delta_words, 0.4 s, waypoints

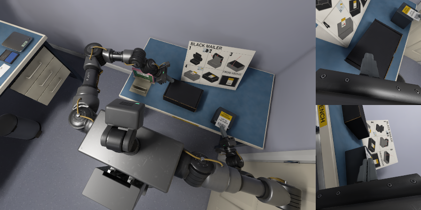R 391 945 186, -19 7 98, 5 -100 8, 0. L 75 863 490, 70 71 -6, -8 0 -100, 0. Base. Camera 1023, -2 94 35, 100 2 0

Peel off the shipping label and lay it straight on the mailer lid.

R up 13 near 1 tipnear 3 tipleft 2 close 1 L right 0 B500500500
